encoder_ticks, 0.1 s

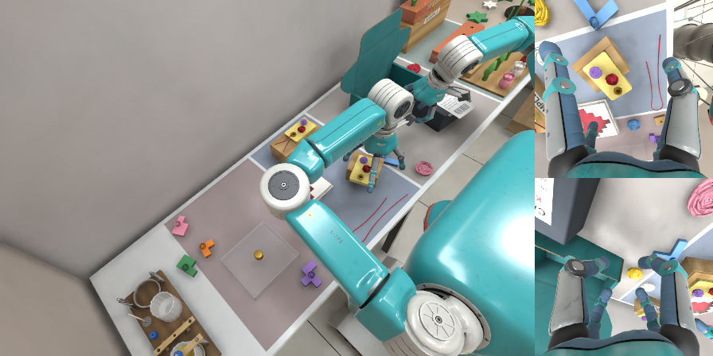R joints 75 75 -48 135 89 -93 3, 387 -251 125, 30 2 -95, 26 96 10, 56, tips 0 -35 123, 34 0 123, 0 34 123, -34 0 123. L joints 100 23 -64 101 -80 98 -49, 347 -23 133, 0 0 -100, -85 -53 0, 126, tips 0 71 124, 93 0 112, 0 -70 123, -94 0 111. Torso joints 364. Base. Camera 110 453 822, 48 -30 -82, -67 -74 -12
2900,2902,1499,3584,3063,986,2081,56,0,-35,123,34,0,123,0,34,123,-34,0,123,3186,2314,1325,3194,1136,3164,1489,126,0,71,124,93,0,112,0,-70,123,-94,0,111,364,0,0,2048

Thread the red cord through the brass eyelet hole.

2900,2902,1499,3584,3063,986,2081,56,0,-35,123,34,0,123,0,35,123,-35,0,123,3174,2322,1322,3231,1131,3157,1490,105,0,60,123,96,0,108,0,-58,123,-96,0,108,364,0,0,2048
